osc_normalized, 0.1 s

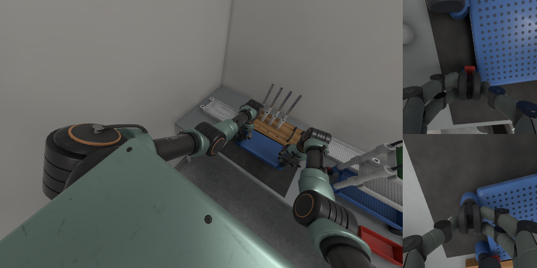R 629 -144 78, 0 0 -100, 20 98 0, 24, tips 0 -20 145, 12 20 147, -12 21 147. L 633 130 78, 0 0 -100, -22 -98 0, 24, tips 0 20 146, 12 -21 147, -12 -20 147. Base. Head 37 55. Camera 112 44 768, 45 35 -82, 61 -79 0

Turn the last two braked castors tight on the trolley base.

[-0.007, -0.005, -0.002, 0.004, -0.007, -0.323, 0.87, 0.000, 0.000, 0.000, 0.000, 0.000, 0.000, 0.000, 0.000, 0.000, -0.007, -0.007, 0.001, 0.000, 0.000, -0.342, 0.87, 0.000, -0.009, -0.002, 0.000, 0.006, -0.001, 0.000, 0.007, 0.000, 0.000, 0.000, 0.000, 0.000, 0.000]
